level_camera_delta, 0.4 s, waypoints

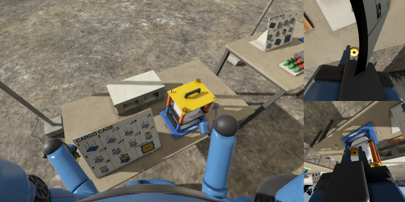R 262 633 284, 6 93 36, -100 8 -4, 26. L -434 833 186, 0 100 -1, -6 -1 -100, 26. Base. Head 0 54. Camera 910, 0 81 58, 100 0 0

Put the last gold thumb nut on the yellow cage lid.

R499500500500500500474 L460466535497450503474 B500500500
